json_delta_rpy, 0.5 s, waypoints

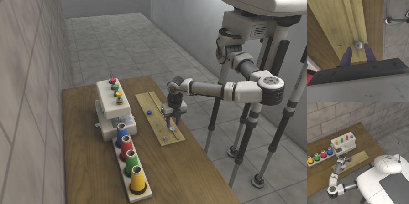R 579 118 45, 0 0 -100, -100 0 0, 37. Base. Camera 949 869 775, -27 -77 -58, -94 33 0

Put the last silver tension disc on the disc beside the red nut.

{"arm": {"position": {"x": 0.0, "y": 0.1, "z": -18.8}}, "base": {"forward": -0.1, "left": 0.0, "turn_left": 0.0}}
